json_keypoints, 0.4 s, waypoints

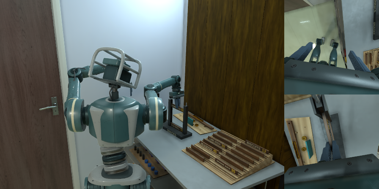R 552 -418 216, -15 -9 -98, -52 85 0, 7. L 416 -11 369, 0 0 -100, 0 -100 0, 110. Base. Camera -1221 -121 918, 95 -2 -32, -2 -100 -1
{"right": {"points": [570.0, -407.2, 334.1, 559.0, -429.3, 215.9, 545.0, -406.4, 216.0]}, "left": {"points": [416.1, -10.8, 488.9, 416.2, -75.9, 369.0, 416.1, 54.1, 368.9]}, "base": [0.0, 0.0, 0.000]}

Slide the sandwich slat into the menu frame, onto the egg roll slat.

{"right": {"points": [570.6, -407.4, 246.7, 558.0, -426.6, 128.5, 547.6, -409.5, 128.6]}, "left": {"points": [416.4, -11.1, 488.8, 416.4, -76.2, 368.9, 416.3, 53.8, 368.8]}, "base": [0.1, 0.2, 0.000]}
